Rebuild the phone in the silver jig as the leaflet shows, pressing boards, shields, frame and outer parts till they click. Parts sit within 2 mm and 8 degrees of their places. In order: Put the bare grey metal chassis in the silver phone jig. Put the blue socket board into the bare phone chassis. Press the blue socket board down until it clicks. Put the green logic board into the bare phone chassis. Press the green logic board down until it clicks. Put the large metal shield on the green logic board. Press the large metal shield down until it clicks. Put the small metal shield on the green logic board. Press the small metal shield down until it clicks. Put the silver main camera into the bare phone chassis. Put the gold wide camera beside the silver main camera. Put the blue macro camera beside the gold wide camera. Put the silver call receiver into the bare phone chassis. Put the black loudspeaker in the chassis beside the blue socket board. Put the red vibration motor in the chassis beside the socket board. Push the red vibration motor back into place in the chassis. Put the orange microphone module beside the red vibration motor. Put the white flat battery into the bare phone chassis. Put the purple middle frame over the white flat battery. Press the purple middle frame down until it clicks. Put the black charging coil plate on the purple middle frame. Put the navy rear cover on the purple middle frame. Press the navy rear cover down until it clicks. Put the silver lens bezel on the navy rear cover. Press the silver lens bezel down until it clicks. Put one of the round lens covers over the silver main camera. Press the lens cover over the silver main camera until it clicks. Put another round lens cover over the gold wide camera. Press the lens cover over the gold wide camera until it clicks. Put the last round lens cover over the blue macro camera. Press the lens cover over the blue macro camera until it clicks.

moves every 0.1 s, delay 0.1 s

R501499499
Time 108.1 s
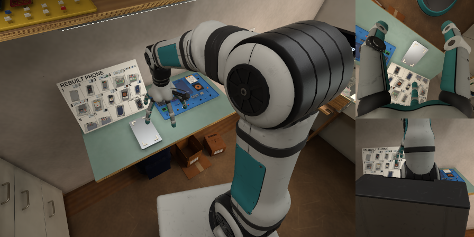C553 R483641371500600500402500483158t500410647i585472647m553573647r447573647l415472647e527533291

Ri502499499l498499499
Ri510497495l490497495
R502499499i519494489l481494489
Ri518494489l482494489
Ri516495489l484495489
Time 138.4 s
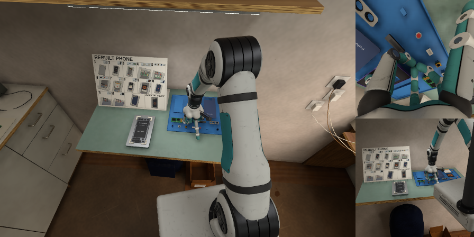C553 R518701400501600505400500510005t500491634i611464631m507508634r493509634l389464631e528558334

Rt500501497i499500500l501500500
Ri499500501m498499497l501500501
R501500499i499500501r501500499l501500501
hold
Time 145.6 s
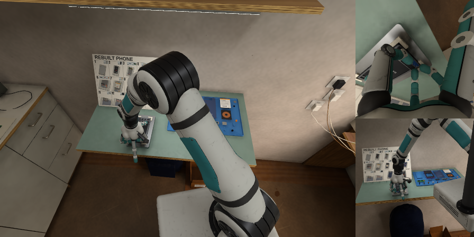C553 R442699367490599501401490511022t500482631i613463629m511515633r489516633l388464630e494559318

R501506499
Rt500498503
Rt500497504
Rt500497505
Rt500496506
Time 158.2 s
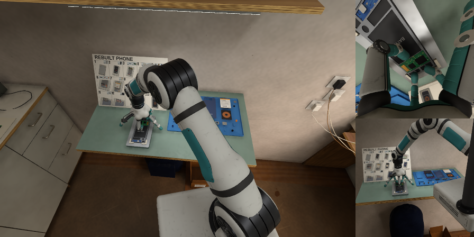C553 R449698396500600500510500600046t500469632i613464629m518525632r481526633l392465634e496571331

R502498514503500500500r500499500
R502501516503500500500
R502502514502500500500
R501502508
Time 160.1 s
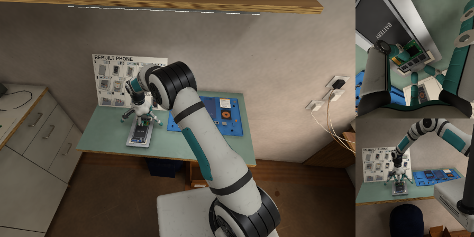C553 R449699403500600503509497600046t500469634i613464629m518525632r481525632l392465634e495575334

R501489498
R502490498t500499500
Rt500502497
Rt500502496
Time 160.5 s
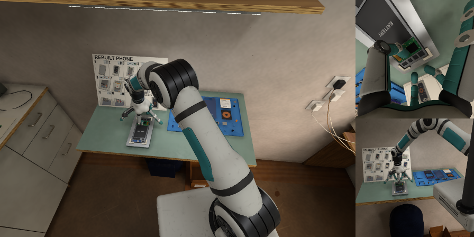C553 R450696403500600504510496599047t500467636i613464629m518525632r481525632l392465634e496572333

Rt500502497
R502499499m499499500r501499500l495498495
R510495499500497500500t500504499m498497500r503497500
R520490498500492500500r503497500
R533489497500487500500m498498500
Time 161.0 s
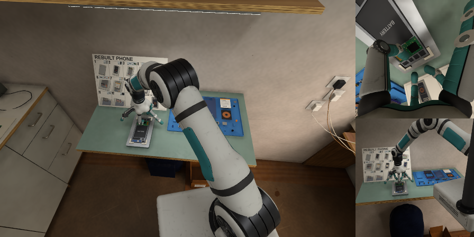C553 R452695403500600504506496600042t500471633i613464629m517523632r483523633l391464633e499570332

R543492496500483499500m500501500r501500500
R549495497499481499500t500501500m499500500r500499500l498500498
R550496497499481499500
R550497496500481500500
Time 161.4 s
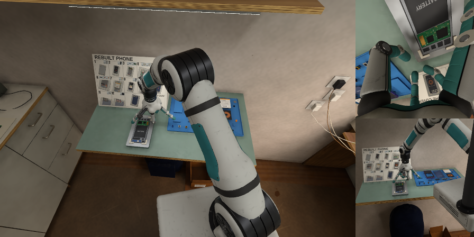C553 R470692402500600503481497598038t500473632i613464629m516523632r484522632l392465633e508562331

R550497496500480500500l498499498
R550497496499480499500
R550497496499480499500
R550497497500481499500
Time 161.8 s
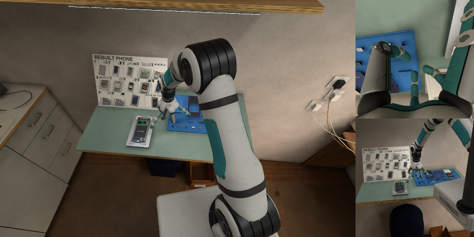C553 R491691401499600503453497588038t500473632i613464629m515522632r484521632l393465635e518556330

R550498496500481499500
R550499496500480499500
R549499496500480499500
R549499496500481499500
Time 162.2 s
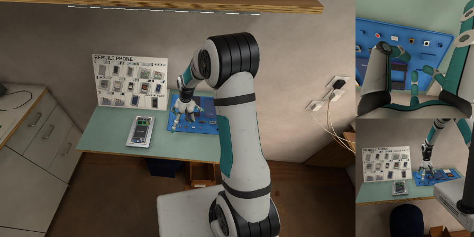C553 R512691399499600503430497571038t500473632i613464629m515522632r484521632l393465635e528553329

R550500496500481499500
R550500496500480498500
R550500497500480498500
R550500496500481499500
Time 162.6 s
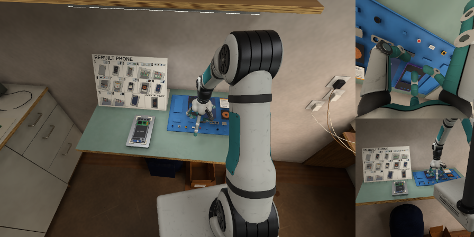C553 R533691398500600503412499548038t500473632i613464629m515522632r484521632l393465635e537552329

R550500496500481499500
R549500496501480499500
R546501496500481499500
R535501497500486499500
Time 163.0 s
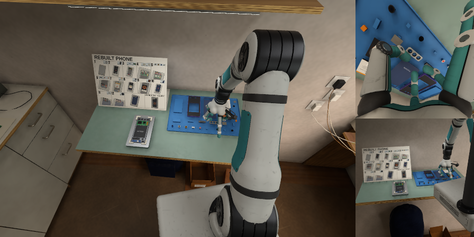C553 R554691397499600503402499521038t500473632i613464629m515522632r484521632l393465635e547552328

R523501498500490499500
R512501498
R505500499
R502499499
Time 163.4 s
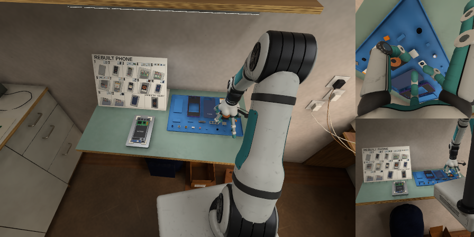C553 R562692396500600503400500508038t500473632i613464629m515522632r484521632l393465635e550553329

hold
hold
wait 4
R499500499
hold
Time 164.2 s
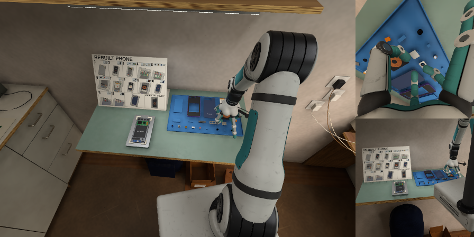C553 R563692396500600503400500509038t500473632i613464629m515522632r484521632l393465635e550553329

R500499499
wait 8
R500504499t500503500m499497500r502498500l494498494
R501509499t500503499i499500501m499498499r502498499l494498495
R501512499t500501500i500499500m500499500r501500500
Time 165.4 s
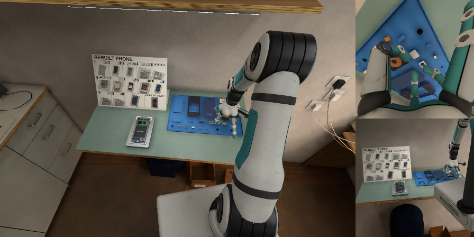C553 R563693396500600503400500509035t500475632i613464629m515521632r485521632l393465634e550554330

R501512499t500501499m499499499r501499499
R501511499t500505498i496501503m497496498r503496498l499500499
R501510499t500499500i500501500m500500501r500500501l498499498
R500509499t500502499i498501502m498498499r502498499l499500499
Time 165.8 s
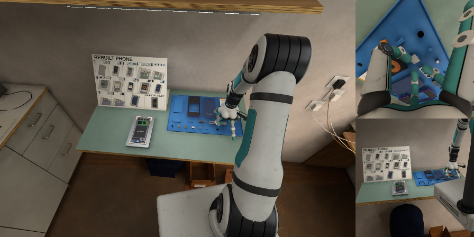C553 R563699396500600502400500509029t500478631i610464631m513519631r487518631l390464632e551557332

R500508499t500498502i503499498m501501502r499501502l496499496
Rr499501501l497499497
Rm501501501
R500499499l497499497
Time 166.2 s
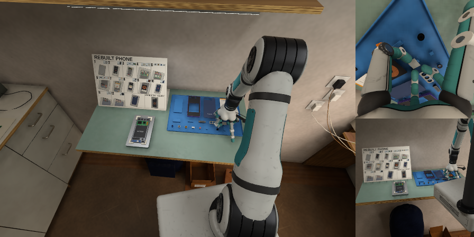C553 R563702396500600503400500509031t500477632i612463630m514519633r486519633l389464631e551558334

hold
Rt500502500m499499500r501498500
Rt500505500m497496500r503496500
Rt500505500r503496500
Rt500505500m497496500r503496500
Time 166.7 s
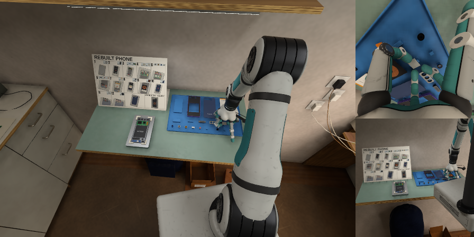C553 R563702396500600503400500509026t500480633i612464630m513517633r487517633l389464631e551558334

Rt500505500m497496500r503496500
Rt500501499i501500499m499499499r501499499l499500499
Ri499500501l501500500
Ri498501501l501500501
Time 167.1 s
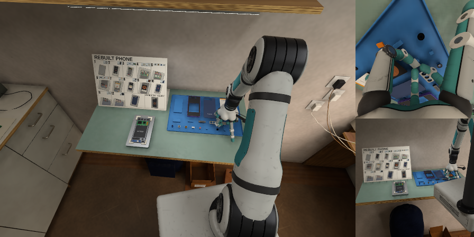C553 R563701396500600503400500509022t500481633i611464631m511516633r489516634l390464631e551558334

Ri498501501
Ri499500501l499500499
Ri497501503
hold
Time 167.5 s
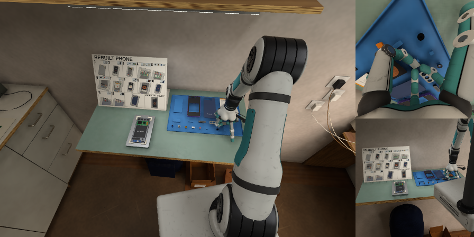C553 R563702396500600503400500509023t500481632i610464632m511516633r489516633l391465633e551558334

Ri498501501l502501501
R501499499l503501502
Ri499500500l503501502
R500498499
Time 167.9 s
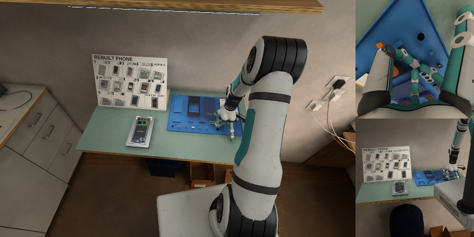C553 R563702396500600503400500509023t500481633i606466634m511516632r489516633l394466634e551558334

R500494499
R500491499
R500493499
hold
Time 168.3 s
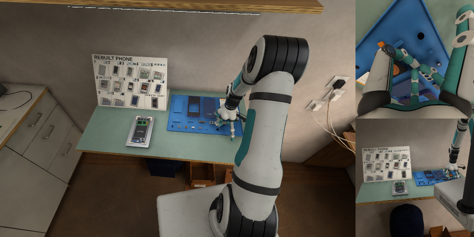C553 R563699396500600503400500509023t500481633i606465635m511516632r489516633l394466635e551557332

hold
R494493500
R485487499
R469485499
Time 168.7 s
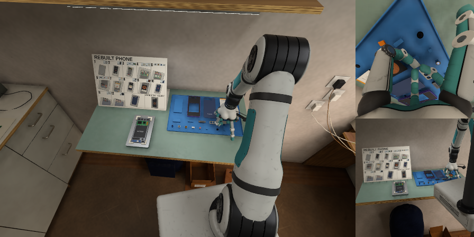C553 R561698396500600503400500509023t500481633i606465635m511516632r489516633l394466635e549555331

R456488499r500498499
R449491499
R448494499
R448495499
